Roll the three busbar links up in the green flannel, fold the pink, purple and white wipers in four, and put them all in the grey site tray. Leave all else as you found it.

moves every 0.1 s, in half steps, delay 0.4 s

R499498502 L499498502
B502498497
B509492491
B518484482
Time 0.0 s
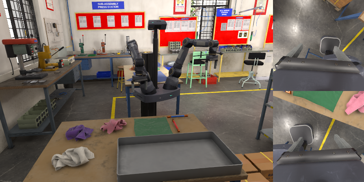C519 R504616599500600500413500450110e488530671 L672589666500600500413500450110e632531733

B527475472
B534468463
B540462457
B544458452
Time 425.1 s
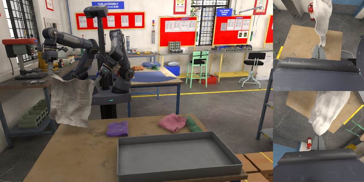C519 R374557502493597476569488429001e419524578 L433576514439576478478510597002e462506601

R496500509499526496500 L511464502500504490500
R496500509499522496500 L511468502500504492500
R498502509499520496500 L511472502500504492500
R498500507499516496500 L509476502499502494500
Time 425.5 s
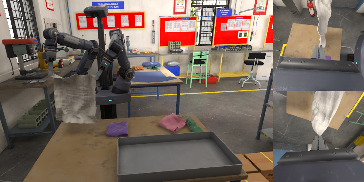C519 R373557503492597477553485417001e421526578 L437569514444581480481511597002e461506602

R499500504500512498500 L506482501499502496500
R497498505500508498500 L505486503
R499500504498506500500 L502492501500500498500
hold
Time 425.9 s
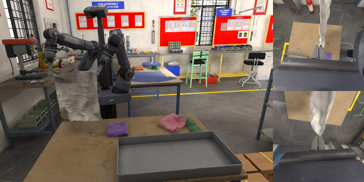C519 R372558505491597478536483408001e422527577 L439561513450585481484513598002e461506603

R500498502500502500500
L500498502
hold
hold
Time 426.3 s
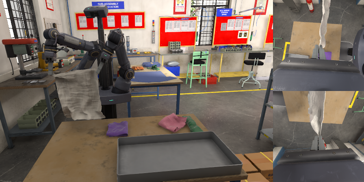C519 R372558505491597478530482406001e422528577 L440558513451585481485513598002e461506603

hold
hold
hold
hold
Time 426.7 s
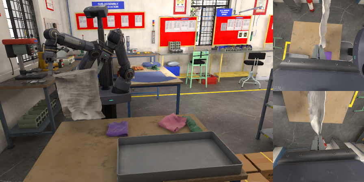C519 R372558505490597478529482406001e422528577 L440558513452586481485513598002e461506603

hold
hold
hold
hold
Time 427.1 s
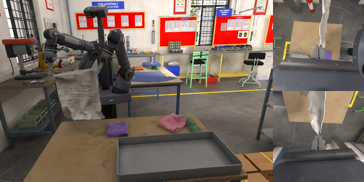C519 R372558505490597478529482406001e422528577 L440558513452586481485513598002e461506603

hold
hold
hold
hold
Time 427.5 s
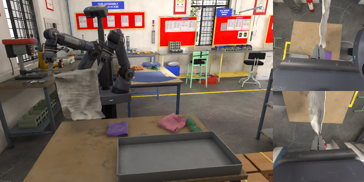C519 R372558505490597478529482406001e422528577 L440558513452586481485513598002e461506603

hold
hold
R495502505 L497502505
R489506507499502502500 L491506506500502500500
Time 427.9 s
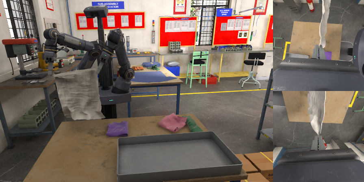C519 R372558505490597478529482406001e422528577 L440558513452586481485513598002e461506603

R482514509499504506500 L484512510
R474520512502504510500 L476520512e484502502
R464526515503506512500 L469526516502502501500
R457530517501508514500 L463530517
R453534518502508516500 L459534518502502501500
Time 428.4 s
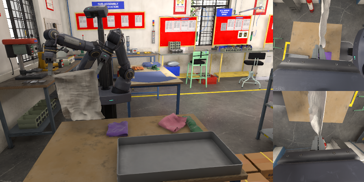C519 R371559506489597478528482406001e423528577 L439559514452586481486513598002e461506603

R449538521502510518500 L456538521502502501500
R447538521502510518500 L456540521502502501500
R447540521503510520500 L456540521502502501500
R447540521503510520500 L456540521502502501500e476506502
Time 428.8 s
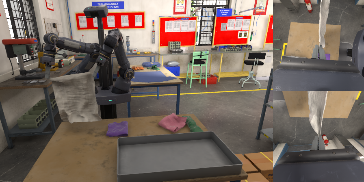C519 R363565508480596480526485404001e425531576 L433565516451586483487512598002e458506604

R449540519502510518500 L458538521e474508502
R449536519502508516500 L460536520502502501500e478508501
R453534518502508516500 L463532517e483506498
R461528516499508515500 L469528516502502501500e485504497
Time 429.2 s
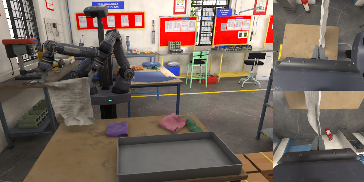C519 R353573512467593484521490403001e428537573 L423573520450585485488510599002e455506605

R468524512501506512500 L477522514e487504497
R476516510500504510500 L484516510500500502500e491504498
R483510506 L491508506
L499502504
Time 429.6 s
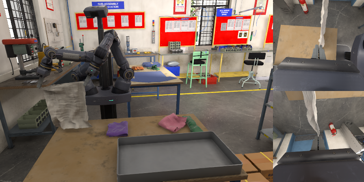C519 R343581515456589487516494401001e430544569 L414581523449585487489508599002e450508606

R497500503
hold
hold
hold
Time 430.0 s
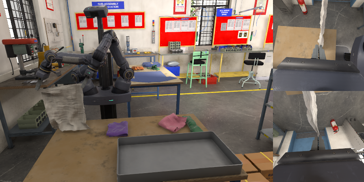C519 R339584517452587488514495401001e431547568 L411584525448585488489507599002e448508606

R498498500
hold
hold
hold
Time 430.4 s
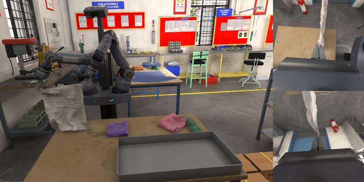C519 R339584517452587489514495401001e431547567 L410585525448585488489507599002e448508606

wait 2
Le513498493
Le534492488
Le552488485
L506496501500500500500e559490481
Le559492481
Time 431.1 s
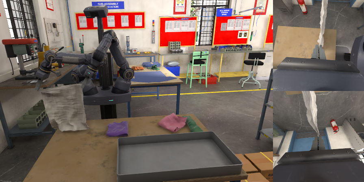C519 R339584517452587489514495401001e431547567 L410585525448585488489507599002e448508606

L506496501e557496482
Le553498483
Le551500481
Le549500482
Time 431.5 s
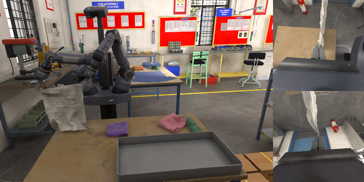C519 R339584517452587488514495401001e431547567 L410585525448585488489507599002e456506604

Le549504480
R498500500 L504498501e541506482
R498508500 L502506500e527506483
R498516500 L498512500e511506485
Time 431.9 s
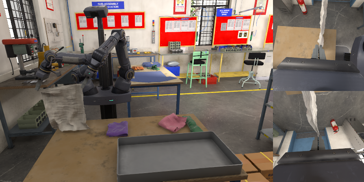C519 R339584517452587489514495401001e431547567 L410585525448585488489507599002e466506600

R496522501 L496520501
R498526499 L498524499
R502526489e501522487 L501524487
R503524477498500500500 L505524476498500500500
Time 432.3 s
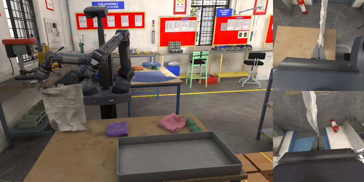C519 R339585517452587488514495401001e431548567 L410585525448585488489507599002e474507597

R506524464 L508522463496500501500
R506526455496500501500 L508524457
R505530453496500499500 L508528455496500499500
R507534451496500499500 L509534453496500499500
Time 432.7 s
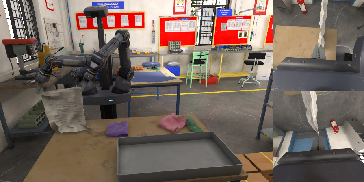C519 R339590516451586488514495401001e432550566 L409590524448585488489507599002e473508594

R506536449494500499500 L510536448494500499500
R508540447494500499500 L512540446494500499500
R508542447494500499500 L509540444494500499500
R507542445494500499500 L510540446494500499500
